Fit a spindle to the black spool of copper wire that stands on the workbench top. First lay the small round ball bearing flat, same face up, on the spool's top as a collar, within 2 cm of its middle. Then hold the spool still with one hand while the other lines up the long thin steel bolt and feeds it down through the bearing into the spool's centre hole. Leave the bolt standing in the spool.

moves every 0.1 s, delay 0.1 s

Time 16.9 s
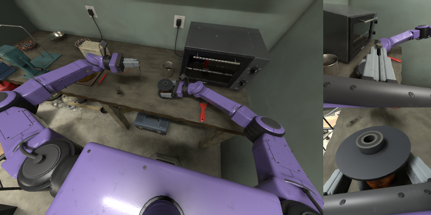C559 R504639367412535531533500594094e594598280 L473588366600502501501500400005e381573291

hold
hold
R500500499500500501460
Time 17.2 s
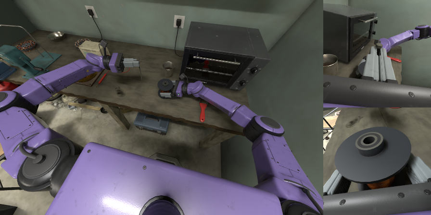C559 R504639367412535531533500594094e594597281 L473588366600502501501500400005e381573291

R500500499500500501460
R500500499500500500460
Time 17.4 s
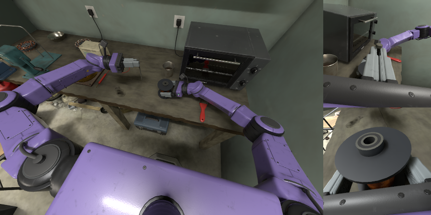C559 R504639367411534531533500594073e594597281 L473588366600502501501500400005e381573291

R500500500500500500460
R500500500500500500490 L501500500
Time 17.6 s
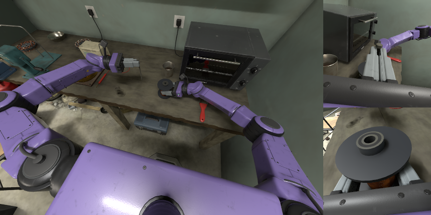C559 R504639367411534531533500594061e594598280 L473588366600502501501500400005e381573291

R500500500500500500490 L503500500
R500500500500500500490 L508501500
L516502500
